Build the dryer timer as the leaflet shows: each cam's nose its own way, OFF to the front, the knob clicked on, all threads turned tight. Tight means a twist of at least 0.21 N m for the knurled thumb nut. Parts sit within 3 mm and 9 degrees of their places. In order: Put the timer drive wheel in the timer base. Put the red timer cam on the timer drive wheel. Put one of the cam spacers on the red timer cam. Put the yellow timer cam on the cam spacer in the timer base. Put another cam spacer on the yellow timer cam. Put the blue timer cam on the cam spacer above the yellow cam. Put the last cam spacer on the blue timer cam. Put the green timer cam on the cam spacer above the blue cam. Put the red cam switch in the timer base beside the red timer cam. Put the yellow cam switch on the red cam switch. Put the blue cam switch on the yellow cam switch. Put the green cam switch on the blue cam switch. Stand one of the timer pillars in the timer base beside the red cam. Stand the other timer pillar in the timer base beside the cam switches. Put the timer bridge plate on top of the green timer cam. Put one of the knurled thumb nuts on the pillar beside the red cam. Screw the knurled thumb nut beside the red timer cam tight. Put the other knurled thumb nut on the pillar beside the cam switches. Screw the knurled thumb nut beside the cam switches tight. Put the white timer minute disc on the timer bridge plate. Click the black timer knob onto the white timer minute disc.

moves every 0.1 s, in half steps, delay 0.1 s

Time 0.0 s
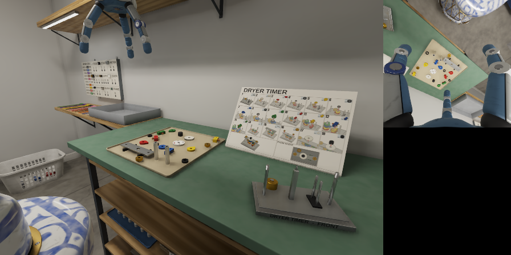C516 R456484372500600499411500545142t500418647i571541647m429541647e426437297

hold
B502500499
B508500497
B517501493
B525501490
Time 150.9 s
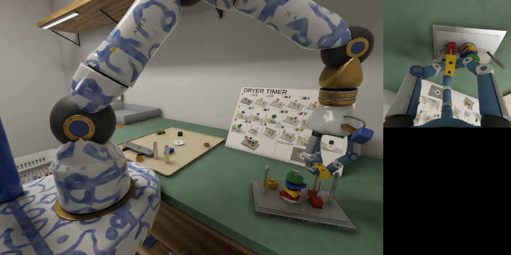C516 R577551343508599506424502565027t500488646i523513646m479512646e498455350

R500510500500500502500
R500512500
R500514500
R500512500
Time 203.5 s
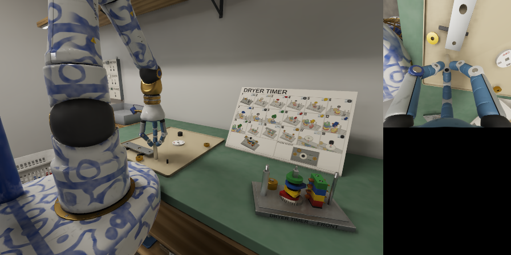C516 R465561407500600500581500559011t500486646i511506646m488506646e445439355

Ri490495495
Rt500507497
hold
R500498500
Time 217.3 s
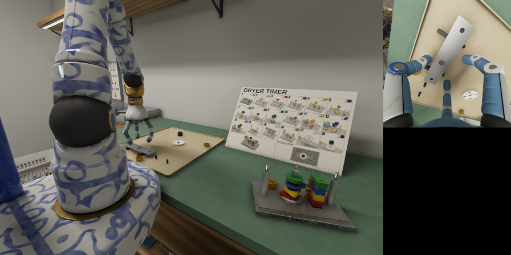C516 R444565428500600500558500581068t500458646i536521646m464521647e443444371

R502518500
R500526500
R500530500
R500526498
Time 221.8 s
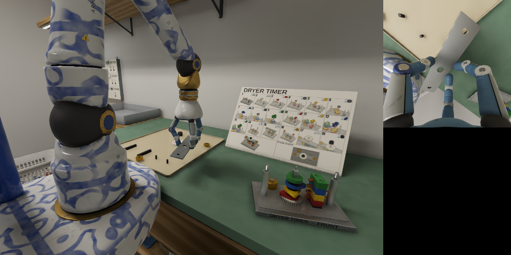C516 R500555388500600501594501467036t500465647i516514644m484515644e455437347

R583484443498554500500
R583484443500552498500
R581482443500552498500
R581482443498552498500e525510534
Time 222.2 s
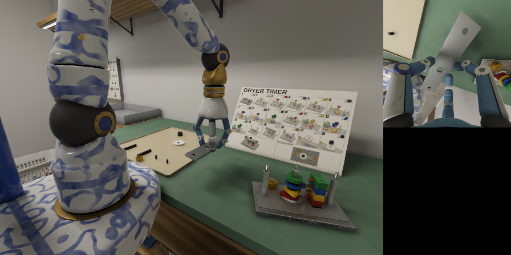C516 R518551375500600502573501432034t500466646i515513644m484514644e458438348

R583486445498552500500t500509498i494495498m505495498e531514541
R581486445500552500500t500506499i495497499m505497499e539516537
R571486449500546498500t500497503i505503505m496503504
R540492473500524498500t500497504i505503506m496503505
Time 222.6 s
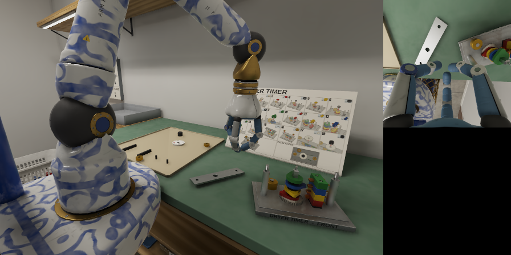C516 R537547362500600502538502407015t500479644i510506642m488507642e468442357

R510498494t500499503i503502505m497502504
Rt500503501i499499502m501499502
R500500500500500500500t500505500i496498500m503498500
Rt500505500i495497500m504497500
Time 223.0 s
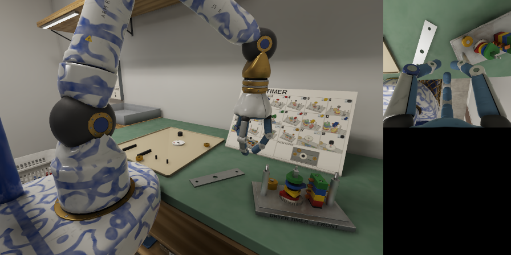C516 R538547361500600502535502406021t500479647i514508647m485509647e468442357

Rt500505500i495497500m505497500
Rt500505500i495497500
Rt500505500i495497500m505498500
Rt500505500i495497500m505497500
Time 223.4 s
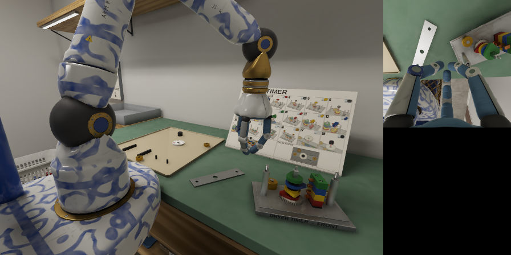C516 R539547361500600502535502406008t500485647i508505647m489506647e469442357

Rt500505500i496498499m505497500
Ri498499499m503498500
Rt500490504i509506503m492505503
Rt500470508i531519507m472517507
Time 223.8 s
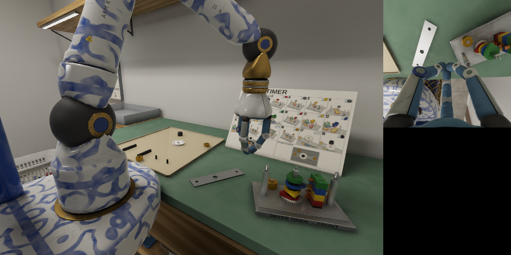C516 R539547361500600502535502406002t500489647i506503648m492504648e469442357

Rt500442503i547527505m455526505
Rt500446498i555532496m446532496
Rt500468495
Rt500481494i523513493m477513493
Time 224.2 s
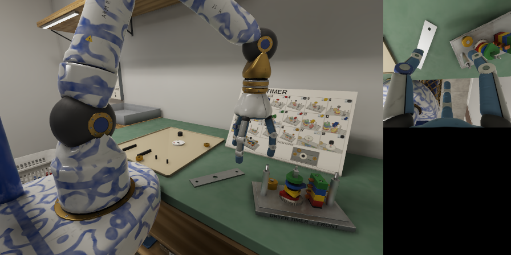C516 R539547361500600502535502406127t500428651i562536651m438536651e469442357

Rt500489496i509505496m491505496
Rt500493497
Rt500497499
Rt500504500i499499500m501499500
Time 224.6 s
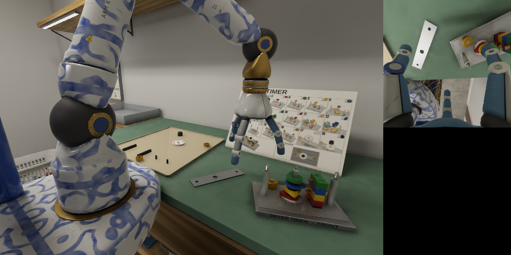C516 R539547361500600502535502406142t500419647i570541647m430541647e469442357

R494498504t500514500i494496500m506496500
R486500510t500512500i490494500m510494500
R470516523498498500500t500509499i491495499m509495499
R455536539498496500500t500505499i491495499m509495499
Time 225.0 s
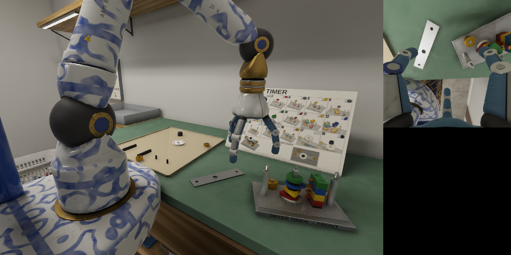C516 R536547362500600502535501406126t500431647i562536647m438536647e467442357

R441560549498494500500t500505500i491495500m509495500
R439576551498494500500t500505500i490494500m510494500
R455580537t500505500i489494500m510494500
R476570518t500507500i490494500m510494500
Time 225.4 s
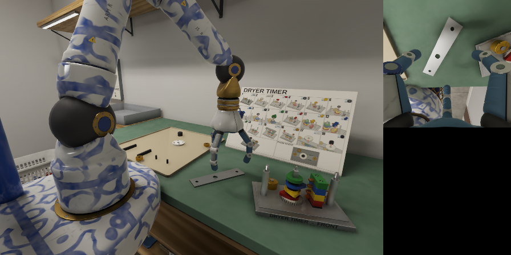C516 R524562373500600500539499408105t500437647i551529647m449529647e465442361

R492548506t500508500i490494500m510494500
R498528500t500508500i490494497m510494498
R500514500t500508500i490495495m510495495
R500506500t500508500i496498498m504498498
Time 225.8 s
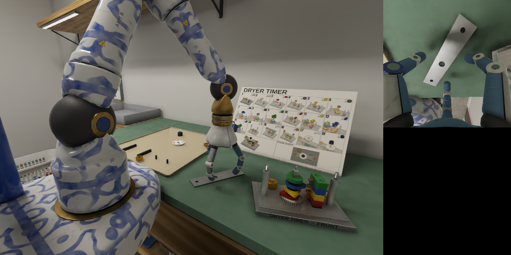C516 R522572374500600500539500408076t500448647i537521644m463521645e470446368

R500502500t500509500i497499497m503498497
Rt500509496i499500500m501500500
Rt500502500i494497497m506497497
Rt500502498i500499499m501500498
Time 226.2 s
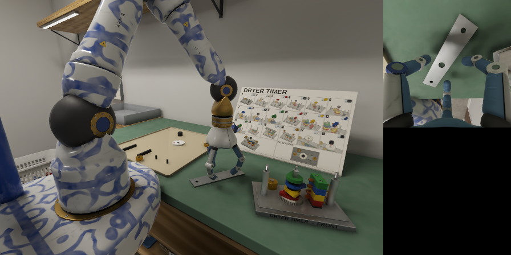C516 R522572374500600500539500408066t500457645i534520642m465520643e470446368

Rt500502500i499499500m501499500
Rt500508498i496497499m504497500
R500502500t500502498i501501500m499500500
R500510500500498502500t500502500i497498499m503498499
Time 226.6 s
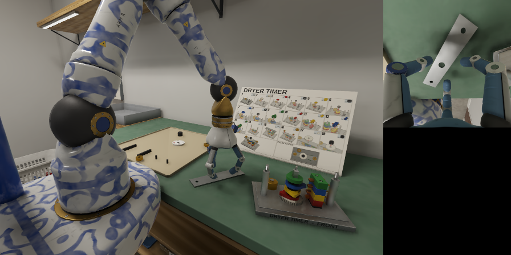C516 R522572374500600500539500408058t500461644i531518641m469518642e470446368

R500522498t500504499i495497498m505497497
R500526498t500499498i503502500m497502500
R500526500t500498498i502501498m497502498
R500518500t500501495i500500495m499500495
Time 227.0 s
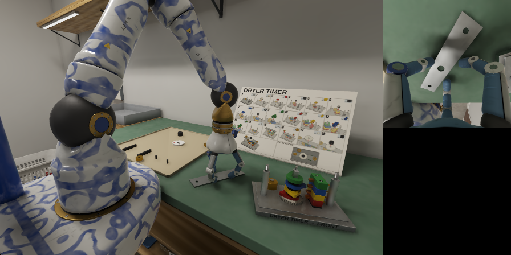C516 R522577374499600500540500408056t500463642i530517640m470517640e473448370

R500510500t500504493i498499494
R500508498t500505494i497498494m503498494
R500506500t500503496i497498497m504498497
R500506500t500500501i496498498m504498498
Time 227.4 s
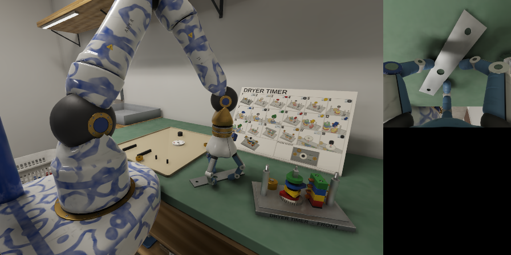C516 R522579374499600500540500408051t500465635i528517633m472517634e476450371

R500506500t500497504i496497499m499500500
Rt500501503i498498499m501498499
Rt500504502i497497498m504497498
Rt500504501
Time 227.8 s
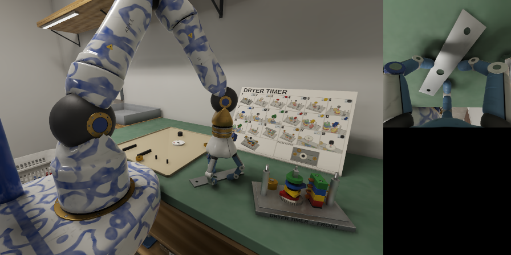C516 R522579374499600501540501408049t500464636i526516633m472516633e476449371

Rt500506498i495496498m506496498
Rt500506497
hold
Ri498496499m502496499
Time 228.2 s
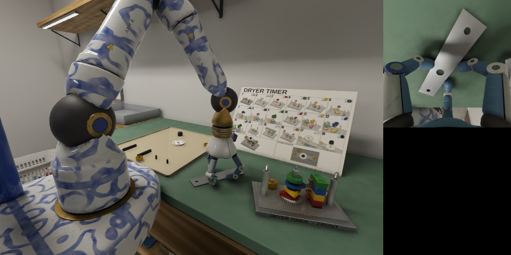C516 R522579374499600501540501408045t500465635i523516632m477516632e476450371

hold
hold
R500492500i500495499m500495499
R502474498
R506448496498502500500
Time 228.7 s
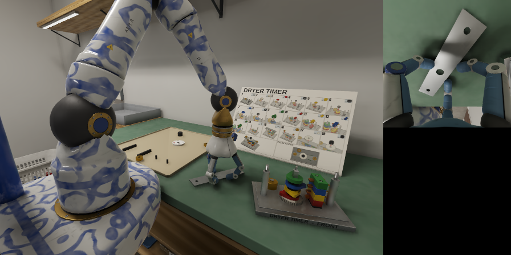C516 R522578374499600500540501408044t500465635i523515632m477515632e475449371

R512426492498506500500
R530414479500514500500
R549412463500522500500
R565430451500528500500
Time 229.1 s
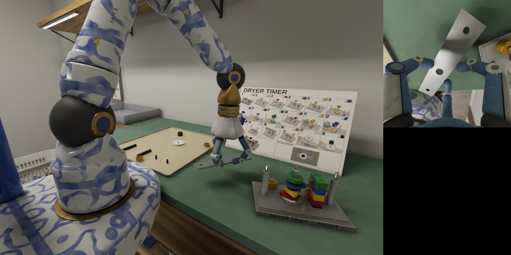C516 R527562370500600500532500405044t500464635i523514632m477515632e468444364

R577448443500532500500
R585456441500536500500
R585462441498536500500
R583464441498536500500
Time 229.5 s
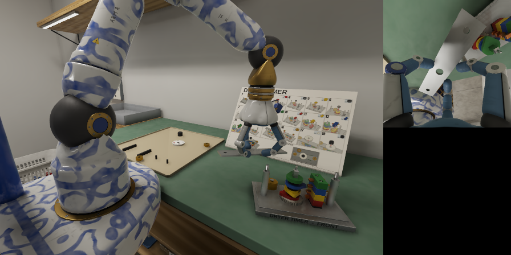C516 R546549356499600500504500400044t500464635i523514632m477515632e476446363

R579466441500534498500
R571476447500530498500
R557492457500526500500
R540516471500518500500
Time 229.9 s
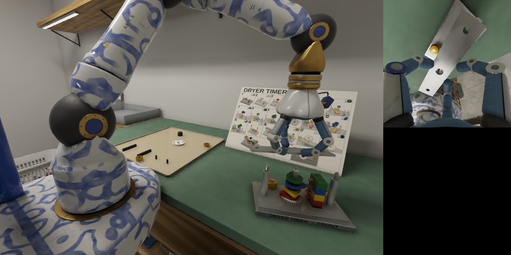C516 R561544346499600500483500401044t500464635i523514632m477515632e486451364

R522532484500510498500
R510530492
R502520498
R500510500
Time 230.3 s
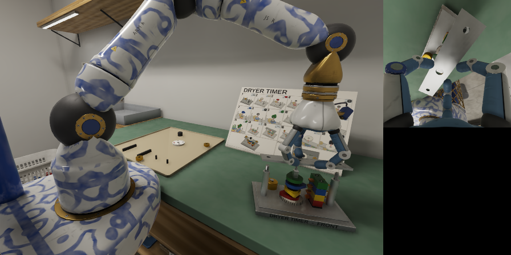C516 R565550343499600500476500403044t500464635i523514632m477515632e493456365

hold
R500500500
hold
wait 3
R500502498504500498500
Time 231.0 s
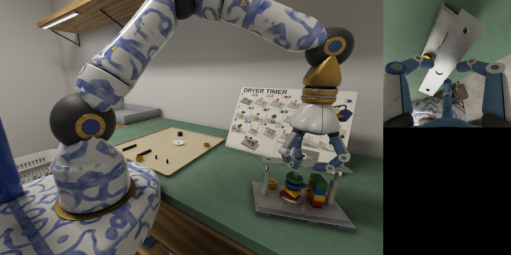C516 R565551343500600500476500403044t500464635i523514632m477515632e494456365

R498506498510500498500
R498506496512500498500
R498506498510500498500
R500510500506500498500
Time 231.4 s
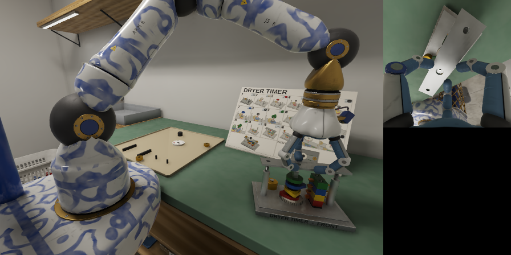C516 R565552342501600507476507403044t500464635i523514632m477515632e494456362

R500514500
R500516500
R500514500i498497499m502497499
hold
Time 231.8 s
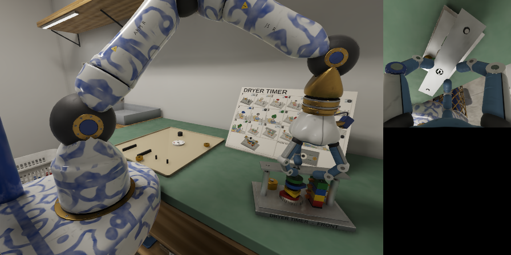C516 R565556343502600509476509403044t500464635i523514632m477515632e495456362

R498502500
hold
R500498500
hold
hold
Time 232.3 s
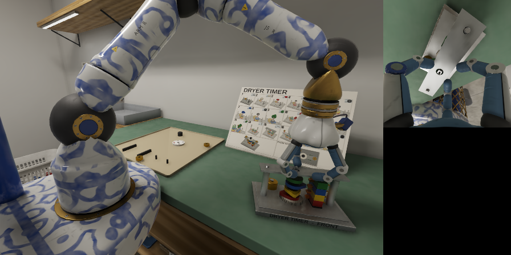C516 R565556343502600509476509403044t500465635i523515632m477515632e495456362

R500506500
R500514500m502497498
R500510500t500505499i501499501m500499501
Rt500501502i506502504m495502504
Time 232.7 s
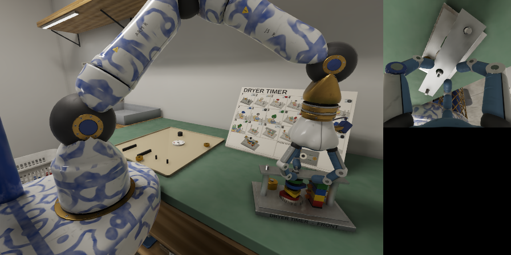C516 R565558343502600509476509403044t500465635i523515632m477515632e496457362

Rt500499503i509504507m491504507
Rt500498502i510504506m490504506
R500502500t500496502i506503503
Rt500498500i502501501m498501501
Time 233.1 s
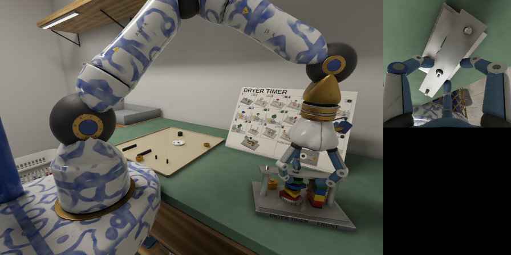C516 R565558343502600509476509403059t500463638i532519639m468519639e496457362

Rt500498499
Rt500502498
Rt500502500
Rt500500502
